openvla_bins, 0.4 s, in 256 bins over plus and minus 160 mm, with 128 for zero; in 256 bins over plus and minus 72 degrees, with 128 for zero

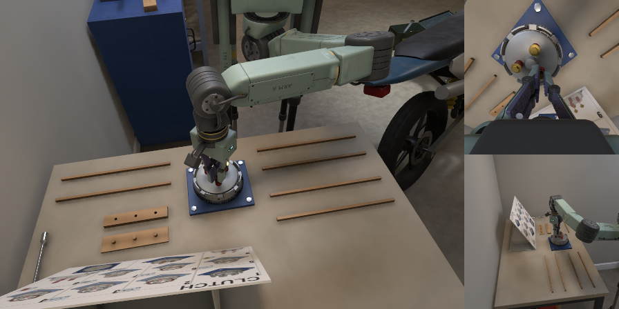R -34 48 692, 3 64 76, 84 40 -37, 6. Base. Camera 661, -4 -64 -77

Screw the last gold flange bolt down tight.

127 128 127 130 175 185 1 128 128 128
